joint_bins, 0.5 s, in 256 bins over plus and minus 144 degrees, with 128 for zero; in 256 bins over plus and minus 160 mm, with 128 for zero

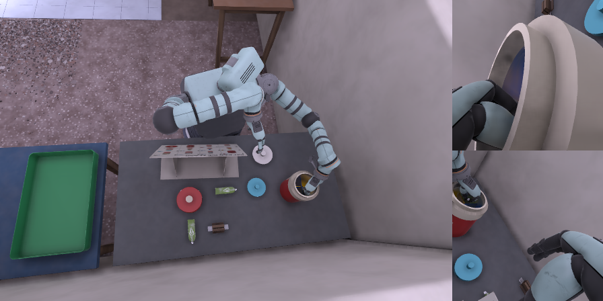R joints 156 52 -81 104 -110 113 -131, 405 -2 385, 0 0 -100, 100 0 0, 81, tips 13 -10 103, 18 89 104, 3 90 105. L joints 70 52 -23 82 100 -86 -15, 678 227 131, 34 8 -94, -43 90 -8, 0, tips 12 -31 105, 13 -47 106, 6 -38 53. Torso joints 144. Base. Camera 629 -301 1172, -26 21 -94, 38 92 10

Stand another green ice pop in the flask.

128 128 128 128 128 128 128 255 128 128 128 128 128 128 128 128 128 128 128 128 128 128 128 128 22 128 137 129 127 119 128 128 129 131 128 128 128 128
